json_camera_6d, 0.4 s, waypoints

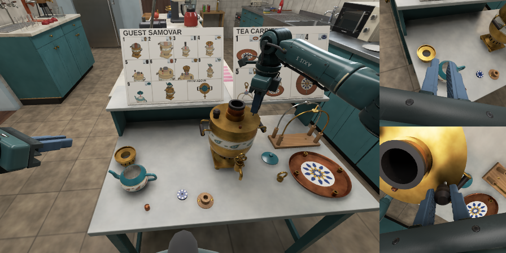R 227 -66 600, -1 77 63, 57 -52 64, 24. L -306 36 422, 36 -3 93, 90 28 -34, 14. Base. Camera 1348, 0 -76 -64
{"right": {"position": [0.227, -0.066, 0.600], "rotation": [-0.820, -0.369, 0.438, 0.573, -0.516, 0.637], "gripper": 0.024}, "left": {"position": [-0.306, 0.036, 0.422], "rotation": [0.251, -0.959, -0.129, 0.899, 0.280, -0.336], "gripper": 0.014}, "base": [0.000, 0.000, 0.000]}

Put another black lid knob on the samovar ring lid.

{"right": {"position": [0.228, -0.063, 0.609], "rotation": [-0.914, -0.260, 0.312, 0.406, -0.577, 0.709], "gripper": 0.014}, "left": {"position": [-0.306, 0.036, 0.422], "rotation": [0.251, -0.959, -0.129, 0.899, 0.280, -0.336], "gripper": 0.014}, "base": [0.000, 0.000, 0.000]}
